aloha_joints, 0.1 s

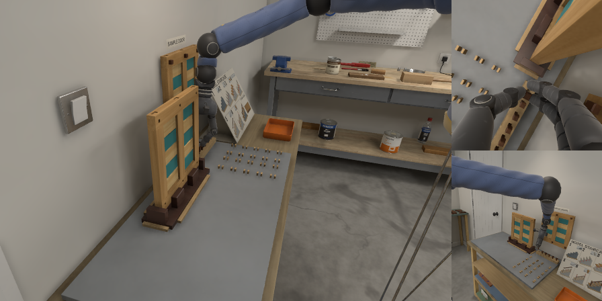R joints 86 43 -110 77 -59 10 100, 870 -346 119, 2 20 -98, 89 43 11, 3, tips 0 -13 175, 15 9 176, -15 15 178. Torso joints 884. Base. Camera 492 643 637, 23 -85 -46, -96 -28 4
[1.493, 0.750, -1.919, 1.350, -1.027, 0.178, 1.739, 0.02, 0.000, -0.013, 0.175, 0.015, 0.009, 0.176, -0.015, 0.015, 0.178, 0.884, 0.000, 0.000, 0.000]

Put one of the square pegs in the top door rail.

[1.494, 0.794, -1.905, 1.418, -1.034, 0.158, 1.763, 0.00, 0.000, -0.009, 0.173, 0.015, 0.010, 0.176, -0.015, 0.008, 0.176, 0.884, 0.000, 0.000, 0.000]
